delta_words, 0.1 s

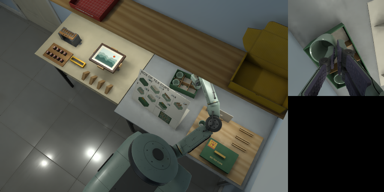R 260 1602 753, -1 100 -1, -86 -1 -52, 4. Base. Camera 1763, -6 92 39, 100 7 0

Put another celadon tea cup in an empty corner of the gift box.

R left 1 down 1 away 41 tipaway 1 close 4 B500500500
